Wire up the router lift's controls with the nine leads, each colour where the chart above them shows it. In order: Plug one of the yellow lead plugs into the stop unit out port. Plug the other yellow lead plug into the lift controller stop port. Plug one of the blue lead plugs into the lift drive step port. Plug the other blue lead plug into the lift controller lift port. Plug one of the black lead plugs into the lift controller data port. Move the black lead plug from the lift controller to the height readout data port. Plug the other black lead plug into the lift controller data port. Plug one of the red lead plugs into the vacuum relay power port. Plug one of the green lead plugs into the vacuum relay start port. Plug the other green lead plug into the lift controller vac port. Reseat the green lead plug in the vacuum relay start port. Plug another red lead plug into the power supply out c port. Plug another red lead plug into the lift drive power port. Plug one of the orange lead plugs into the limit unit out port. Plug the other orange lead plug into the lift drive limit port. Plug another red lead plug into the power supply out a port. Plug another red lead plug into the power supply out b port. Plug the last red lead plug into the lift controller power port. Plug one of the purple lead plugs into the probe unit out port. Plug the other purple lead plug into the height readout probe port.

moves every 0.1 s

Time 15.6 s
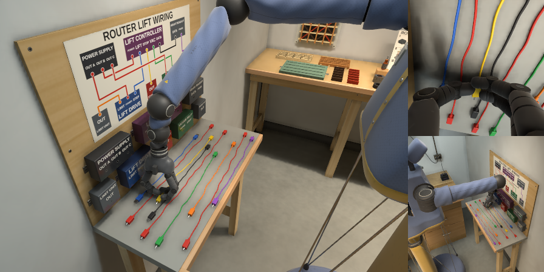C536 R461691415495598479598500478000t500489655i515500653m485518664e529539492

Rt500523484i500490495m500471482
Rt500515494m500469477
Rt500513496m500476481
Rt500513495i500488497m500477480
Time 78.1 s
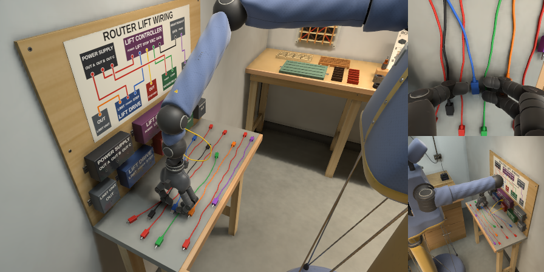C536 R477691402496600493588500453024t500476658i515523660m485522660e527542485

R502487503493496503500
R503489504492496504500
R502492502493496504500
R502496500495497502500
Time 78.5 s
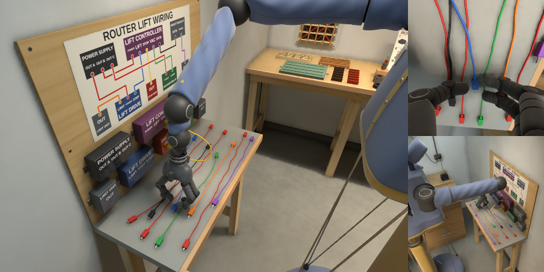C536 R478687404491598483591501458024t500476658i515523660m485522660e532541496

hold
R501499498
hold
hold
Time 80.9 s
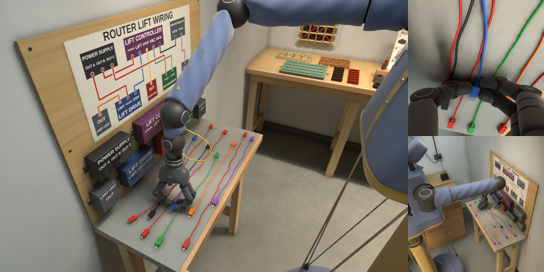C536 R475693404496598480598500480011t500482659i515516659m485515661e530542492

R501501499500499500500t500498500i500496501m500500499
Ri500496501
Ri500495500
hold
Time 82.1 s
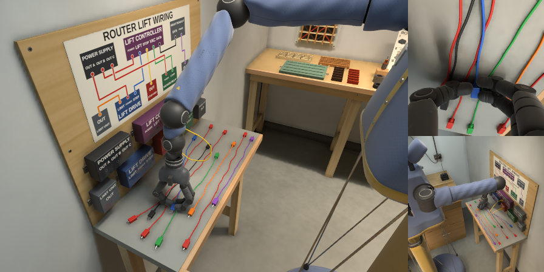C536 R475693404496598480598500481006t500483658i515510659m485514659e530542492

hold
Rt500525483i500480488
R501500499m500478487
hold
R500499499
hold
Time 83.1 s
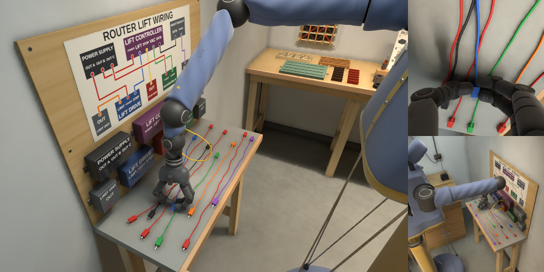C536 R475693404496598480598500481006t500484659i515509660m485515660e530542492

hold
hold
Rt500526481i500478486m500476486
hold
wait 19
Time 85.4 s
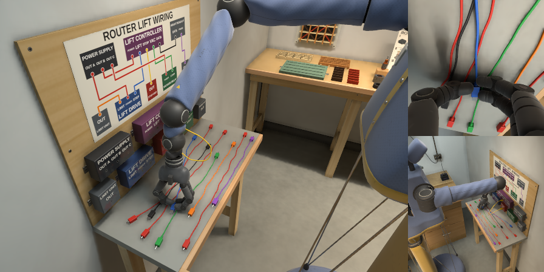C536 R475693404496598479598500481005t500484659i515509661m485515661e530542493

hold
hold
R500496499
R500491499500501500500
R500486501500505500500i500477484m500475485
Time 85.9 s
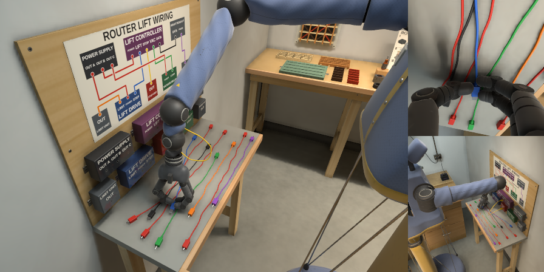C536 R475690404496598479598500480005t500484659i515509661m485515661e530541493

R499483505500509500500t500524483i500479486m500477487
R498484509500513500500t500521486i500482488m500480489
R497487512500517499500t500520487i500483489
R496489512499519499500
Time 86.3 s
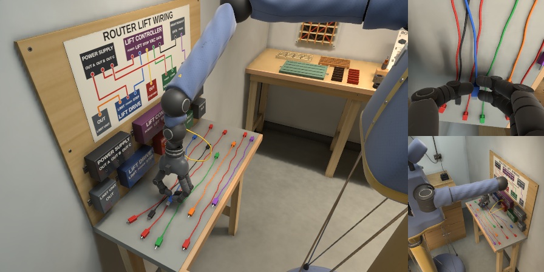C536 R474685409492598480592499460005t500484659i515509661m485514661e533539499

R496490512499519499500t500523484i500481487m500479487e508502514
R496491511500519500500t500525482i500479485m500477486e508501513
R496491511500519500500t500527480i500477484m500475485e506502510
R497491511500519499500
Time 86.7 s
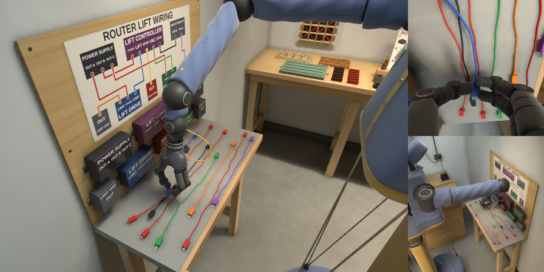C536 R472681414488598482577498436005t500484659i515509662m485514661e536539504

R497491511499519499500
R497492510499519500500m500475484
R498493509499519500500
R498493508499519500500
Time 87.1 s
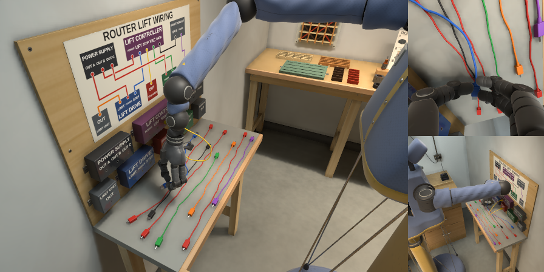C536 R471678419484598485556496417005t500484660i515509662m485514662e540541509

R498494508500519500500
R497494507500519500500e503503504
R498495506499519500500e502504502
R498495506499519500500e504505505
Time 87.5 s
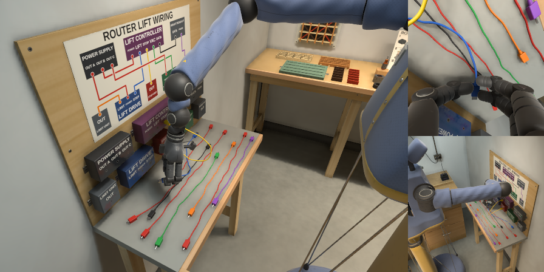C536 R469676423481597488531495405005t500484660i515509662m485514662e541542512

R499495506499519500500e503507503
R498495506500519500500e502506502
R498496505500519500500e501505501
R498495505499519501500e501506500
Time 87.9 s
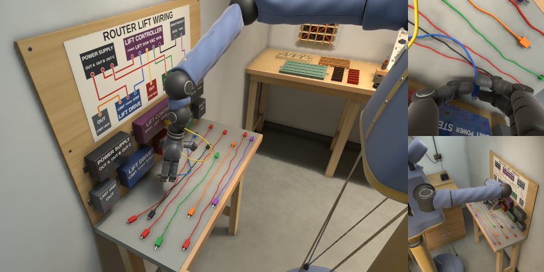C536 R468675426478597493503494400005t500484660i515509662m485514662e542544513

R498495505499519501500e502505502
R498495507500519501500
R498495506500519500500
R497494506499519500500
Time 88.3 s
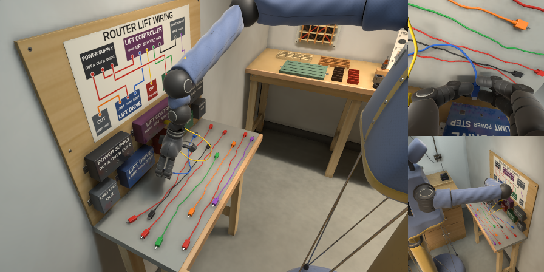C536 R467673429476597498475492403005t500484660i515509662m485514662e543546513

R497495506499518501500
R494497507500515501500
R490497507500511500500t500526481m500476485
R489498506500506500500t500524484i500480487m500478487
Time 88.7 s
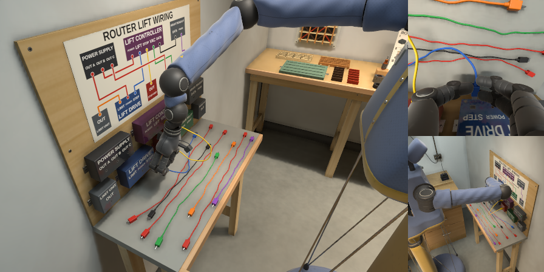C536 R464672432476597502457491410005t500484660i515509662m485514662e543547512

R491499504t500521486i500482488m500480489
R495499502e499499499
Re499498499
hold
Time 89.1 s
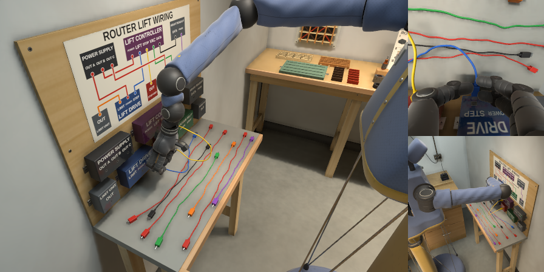C536 R462672434476597503456491410005t500484660i515509662m485514662e542547512

R501499498500501500500
hold
hold
hold
R498499500500499502500
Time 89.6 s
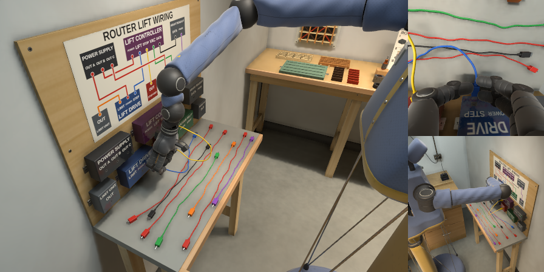C536 R461672433476597503456491411005t500484660i515509662m485514662e542547512

R495499502500499504500
R494499504
R493498503501500502500
R493498502
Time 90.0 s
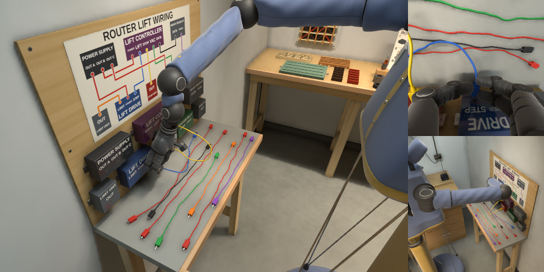C536 R458672435472596503457490410005t500484660i515509662m485514662e543547513

R494499501500499501500
R494499502
R493499503t500523484i500480486m500478487
R492499504t500526481i500478484m500476485
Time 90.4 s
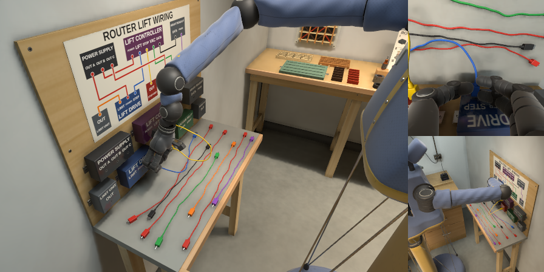C536 R457672436471596502458489410005t500484660i515509662m485514662e543547513

R491499504t500528479i500476483m500475484
R489500505
R489500505
R489500505
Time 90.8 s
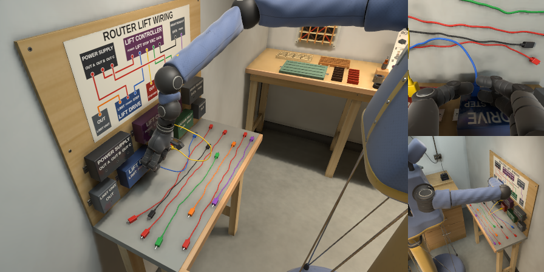C536 R455672437472596502458489410005t500484660i515509662m485514662e543548513

hold
R493501503
R496501502
R498501501e499498499
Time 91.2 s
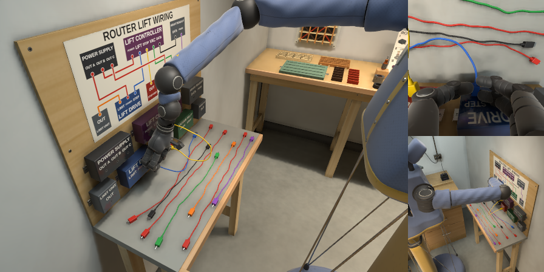C536 R455672437472596502458489410005t500484660i515509662m485514662e543548513

R500501500
R500501499
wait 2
Rt500525482i500479485m500477486
Rt500513490i500492492m500489492
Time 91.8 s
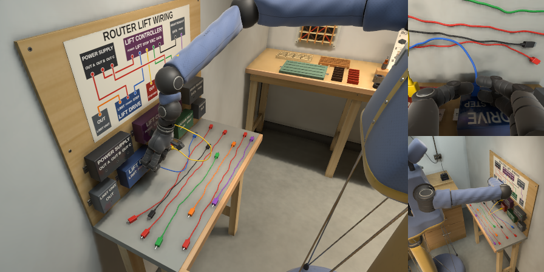C536 R455672437471596502458489410005t500484660i515509662m485514662e543547513

Rt500498497i500508497m500503497
Rt500492499i500513498m500508498
Rt500491500i500514500m500509500
Rt500492501
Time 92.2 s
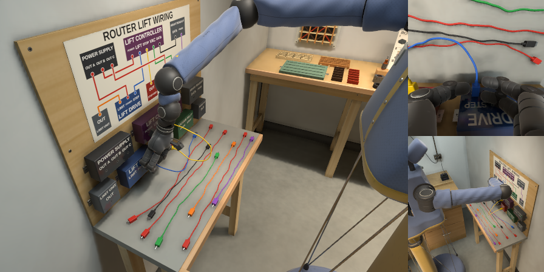C536 R455672437471596502458489410022t500477658i515521660m485521660e543547513

Rt500497501i500503501m500503501
R501498499t500500501
Rt500501500
hold
Rm500499500
hold
R501497498
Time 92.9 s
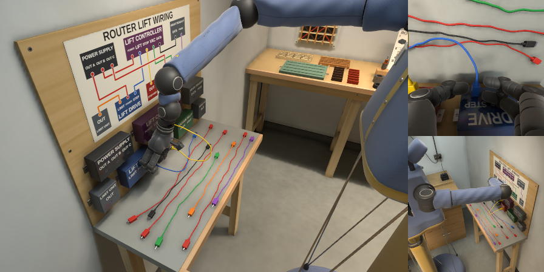C536 R455672437471596502457489410024t500476659i515523660m485522660e543547513

R502494498
R505489498
R510485496
R517483492
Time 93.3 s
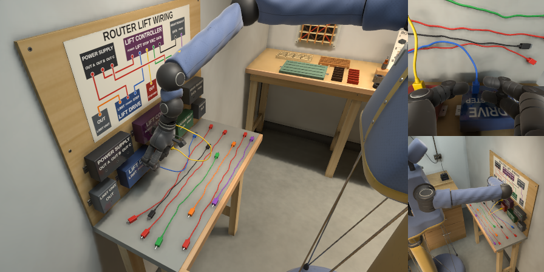C536 R458668436471596502458489410024t500476659i515523660m485522660e544545514

R524484487
R525487486
R521491488e500495500
R513495492
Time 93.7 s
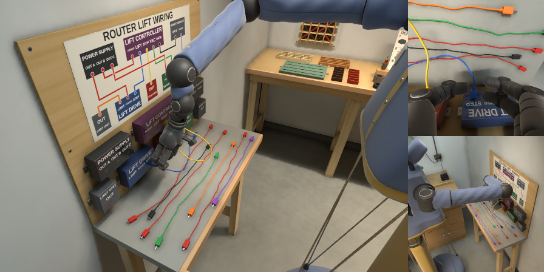C536 R467663431471596502458489410024t500476659i515523660m485522660e545542516

hold
hold
hold
R501498499
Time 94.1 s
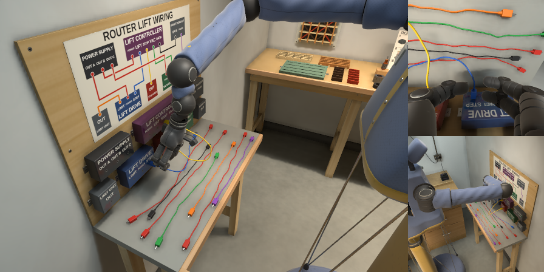C536 R468663431471596502457489410024t500476659i515523660m485522660e544541516

hold
hold
hold
R501498499
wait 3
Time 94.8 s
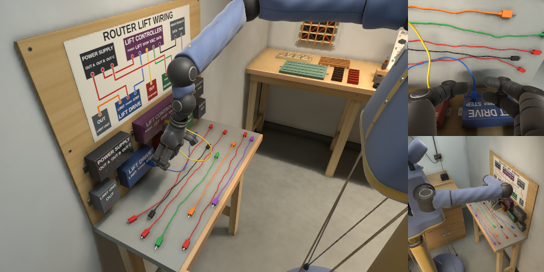C536 R468663431471596502457490410024t500476659i515523660m485522660e545541516

Rt500470513i500487504m500487504
Rt500479514i500479489m500479489
Rt500474512i500478487m500478487
Rt500468505i500479485m500479485
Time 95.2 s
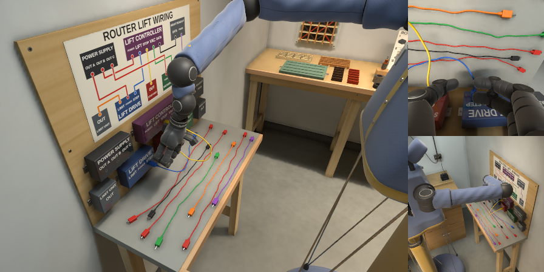C536 R468663431471596502457490410030t500449673i515502651m485502651e545541516

Rt500463500i500482483m500482483
Rt500464497i500484482m500484482
Rt500470494i500485481m500485481
Rt500475493i500488482m500488482
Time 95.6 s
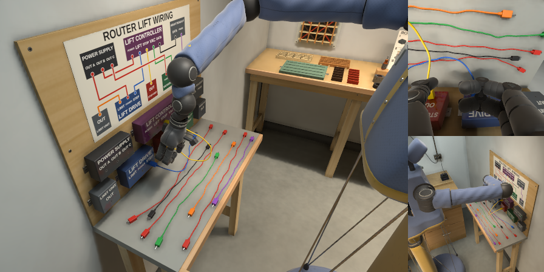C536 R468663431471596502457490410055t500405671i515482631m485482631e545541516

Rt500478491i500490486m500491486
Rt500485492
hold
hold
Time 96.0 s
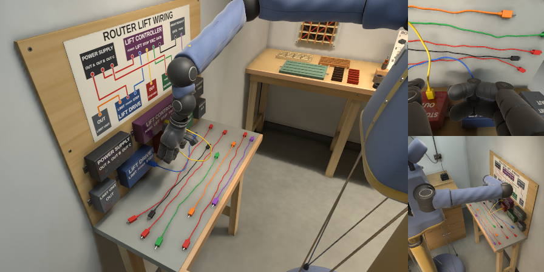C536 R468663431471596502457490410066t500386662i515474620m485475620e545541516

Ri500500499
Rt500499500
R500500498
hold
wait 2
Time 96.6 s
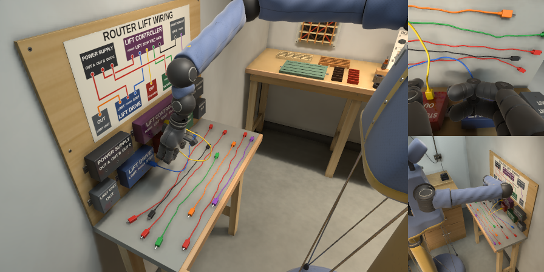C536 R468663431471596502457490410067t500385662i515475619m485475619e544541516

R505493493500498500500
R511487486501496499500
R519477477501492498500
R525471472501488498500
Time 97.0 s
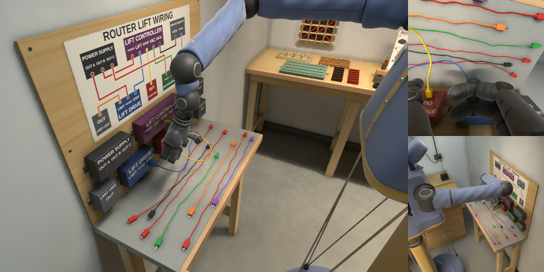C536 R473656425473596501465491407067t500385662i515475619m485475619e543539515

R531467475501485497500
R536469482501484496500e503476505
R538472495502482496500
R538477506502481496500
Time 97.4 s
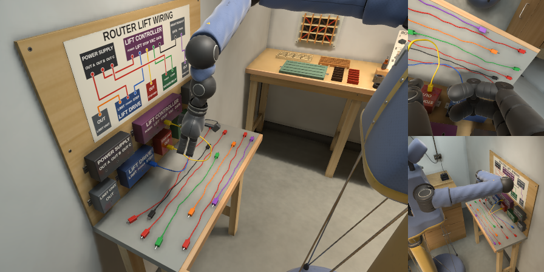C536 R488644420477597497489494401067t500385662i515475619m485475619e545529517

R536484517502481496500
R535490525503481496500
R533496532503481496500e529492531
R531502537503481496500e532495532
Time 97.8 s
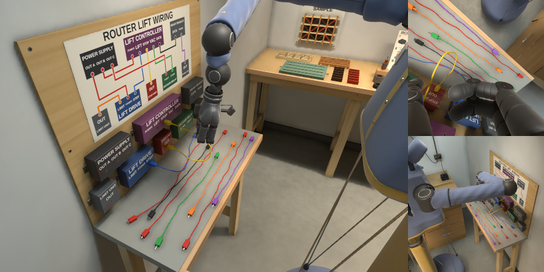C536 R503641431482598495516498401067t500385662i515475619m485475619e555524528

R528507541503481497500e536499534
R525511542503481497500e537503533
R523515544503481497500e537504531
R520519544504482498500
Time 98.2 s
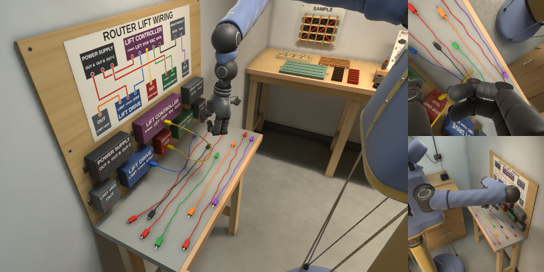C536 R513647450487599494543501410067t500385662i515475619m485475619e570524542

R518525544504482498500
R515529543504482498500
R512532540504482499500
R510535537504482499500e521515514
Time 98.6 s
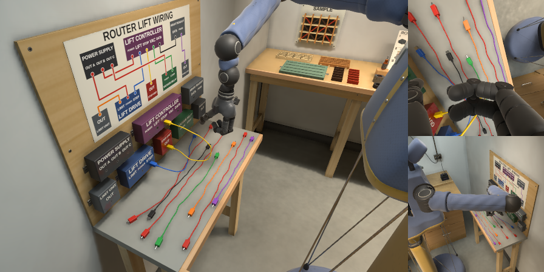C536 R519660468490599496565504424067t500385662i515475619m485475619e583529551

R507539534505482500500e516516510
R504543532505482500500e512518508
R501544526504482500500e507520504
R498544522504483500500e503523501
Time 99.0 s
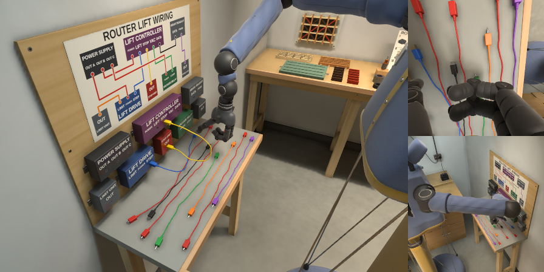C536 R520679481492600499583507445067t500385662i515475619m485475619e587536553

R498534515503487501500e501518499
R499524509502492501500
R500511503501496501500
R500502500
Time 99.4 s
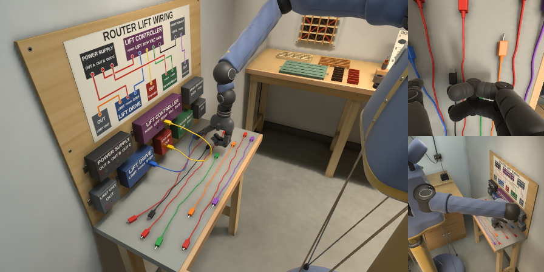C536 R519688485491600500589508454067t500385662i515475619m485475619e587542553

hold
hold
hold
R496501504
R491504510
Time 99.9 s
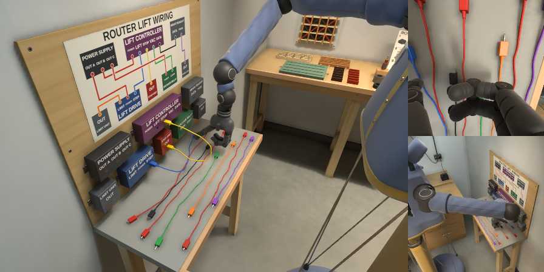C536 R519689486491600501588509454067t500385662i515475619m485475619e587542553

R487506516501500500500
R486506517
R485507514
R486507510
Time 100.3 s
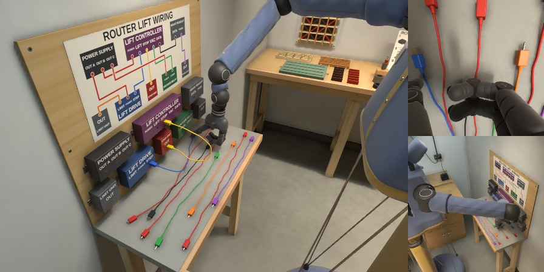C536 R513692493491600501588508454067t500385662i515475619m485475619e586543552

R489507506
R494507503
R500507499
R507504497e502503501
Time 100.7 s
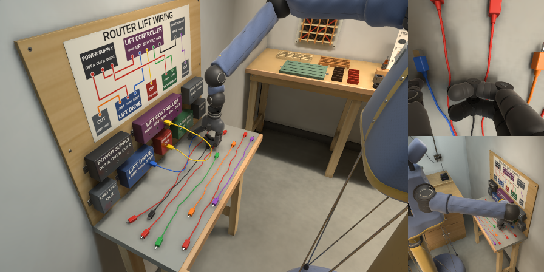C536 R510696495491600501588509454067t500385662i515475619m485475619e585546551

R516501493e506500504
R524499491t500501500e510500506
R530499489
R531499488t500502500
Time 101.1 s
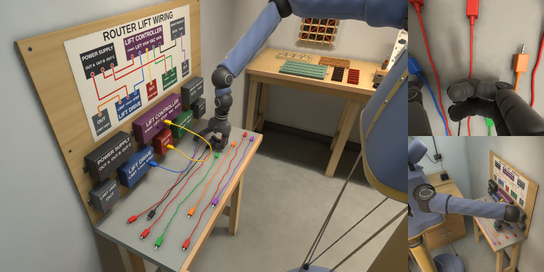C536 R519696492490600501588509454067t500385662i515475619m485475619e589546553

R531499489
R528497490500500500500t500500501
R516491493
R504483497t500499500e504488504
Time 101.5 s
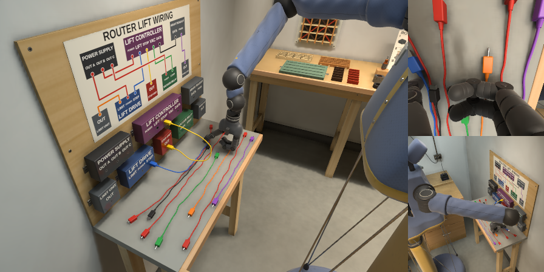C536 R529695488490599502588510454067t500386662i515475619m485475619e594546556

R502474497
R505469496
R508470497
R506475497
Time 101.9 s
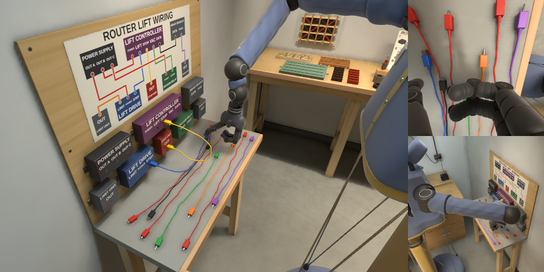C536 R531684488490599501588510454067t500385662i515475619m485475619e597539558

R504485498
hold
hold
hold
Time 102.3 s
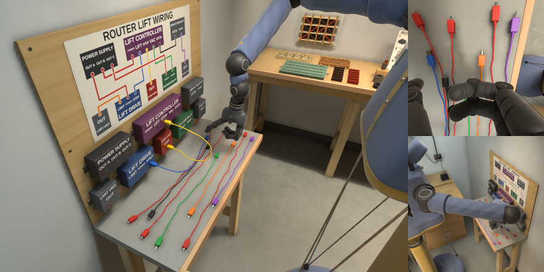C536 R532680487490600501588509454067t500385662i515475619m485475619e597537559

R505501505
R509503513
R515507525e527502511
R519510534e535501514
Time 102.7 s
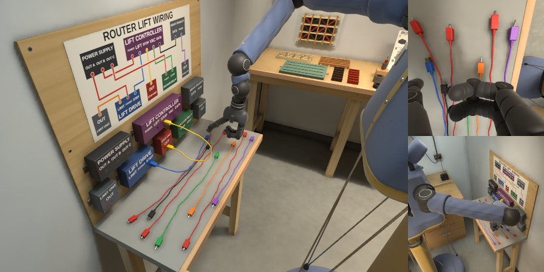C536 R535682493491600502588509454067t500385662i515475619m485475619e603537561

R521511538e542505515
R521511536500500500500e547514515
R517508528e539516510
R512506518
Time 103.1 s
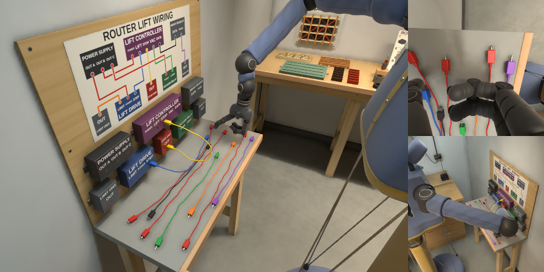C536 R543687508491600501589509454067t500385662i515475619m485475619e620541566

R505502508500500500500
hold
R499498499
hold
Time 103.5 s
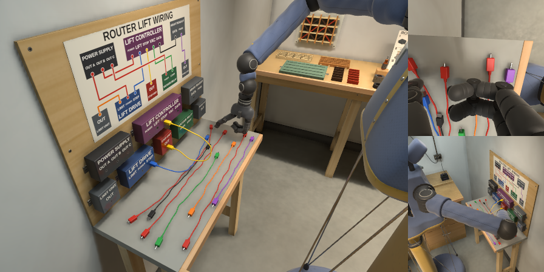C536 R544688511491600501589509454067t500385662i515475619m485475619e623542567

hold
hold
R494502501
R486505503
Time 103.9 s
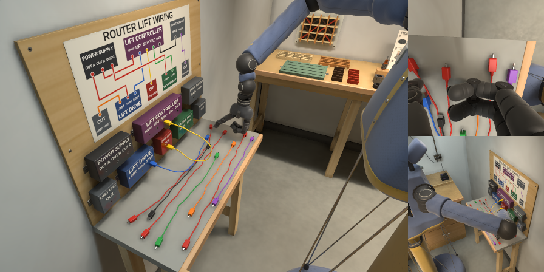C536 R542689511491600501589509454067t500385662i515475619m485475619e622542567

R480508505
R478509506
R482510504
R488509503
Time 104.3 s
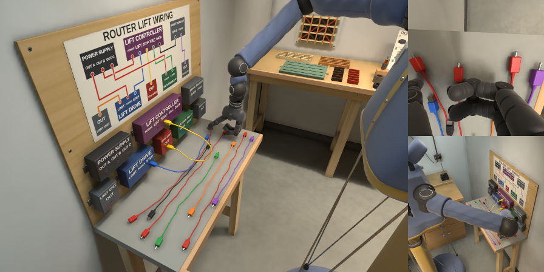C536 R534694514491600501589508454067t500385662i515475619m485475619e616545565

R495508501
R500507499
R509504496e501501500
R518500494e509498503
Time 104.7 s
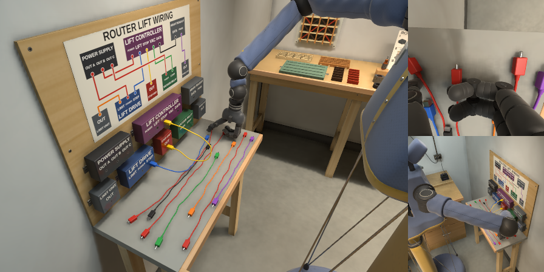C536 R535696513491600501589509454068t500384661i515475619m485475619e615546564

R526499492t500501501e516502504
R529498490t500502502e519502505
R520492493t500503502e514497504
R507483497t500503503e508494502
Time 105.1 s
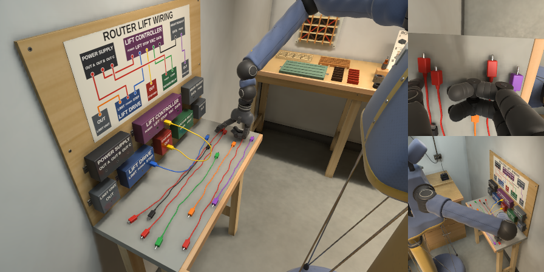C536 R545694511490600501589509455066t500387663i515475619m485475619e621545566

R503474498t500501501e510490503
R506469497t500499499e513487504
R508469496e513485504
R507474497
